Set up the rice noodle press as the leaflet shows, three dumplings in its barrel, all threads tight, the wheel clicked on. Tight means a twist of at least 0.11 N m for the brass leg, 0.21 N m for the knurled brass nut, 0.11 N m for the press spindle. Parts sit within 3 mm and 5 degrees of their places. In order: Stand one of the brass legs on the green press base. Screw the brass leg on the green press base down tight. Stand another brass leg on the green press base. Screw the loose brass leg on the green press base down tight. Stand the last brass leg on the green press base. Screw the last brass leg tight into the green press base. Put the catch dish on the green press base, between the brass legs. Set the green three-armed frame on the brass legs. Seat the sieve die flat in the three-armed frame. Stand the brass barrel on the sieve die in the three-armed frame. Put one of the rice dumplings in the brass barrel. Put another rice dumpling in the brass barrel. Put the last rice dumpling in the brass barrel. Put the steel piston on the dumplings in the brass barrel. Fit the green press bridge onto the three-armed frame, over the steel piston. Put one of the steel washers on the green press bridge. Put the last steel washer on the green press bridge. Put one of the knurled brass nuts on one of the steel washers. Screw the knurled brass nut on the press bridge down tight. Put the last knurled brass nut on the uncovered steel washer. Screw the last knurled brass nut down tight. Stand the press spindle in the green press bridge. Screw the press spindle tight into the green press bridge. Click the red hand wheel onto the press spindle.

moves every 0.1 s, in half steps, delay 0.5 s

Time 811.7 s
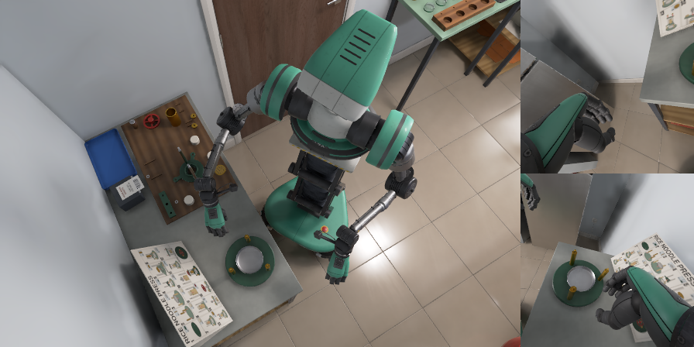C566 R443846348521598500504499400034t515522625i521571626m504571625r488572621l473574609e449820451 L541865303500600500528500596026t516471624i521432625m504430625r488428622l472426609e613835379

L419492538500496500500e461486447
L432492533e465484455
L450494527e471486464
L466494520e481488473
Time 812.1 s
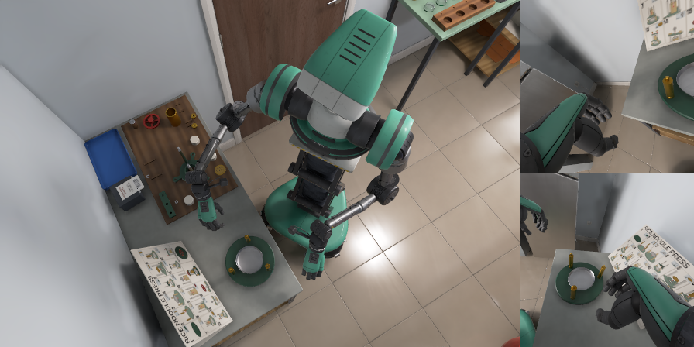C566 R440844352530595499498500400034t515522625i521571625m504571625r488572621l473574609e449819454 L519863309500600500525500597033t515478624i521429625m504429625r488428622l472426609e598836373

L482498512e491492485
Le498496495
hold
L501500498500498500500
